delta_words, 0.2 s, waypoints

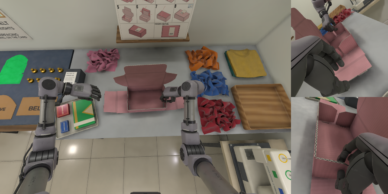R 131 728 251, -13 97 -21, -92 -4 38, 0, tips 12 38 108, 21 49 109, 5 46 61, -12 43 56, -28 39 49. L -304 653 241, 21 98 1, -98 21 -6, 31, tips 15 -24 125, 23 -70 125, 5 -70 125, -13 -70 122, -33 -71 109. Base. Head 0 69. Camera 1571, 0 93 36, 100 0 0

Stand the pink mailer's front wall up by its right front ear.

R left 2 down 9 near 7 tipnear 2t506517490i499484487m500499502r500500500l500500502 L down 1 near 1 tipaway 0 open 1t500500500i500500500r500500500l500500500 B500500500 E499500
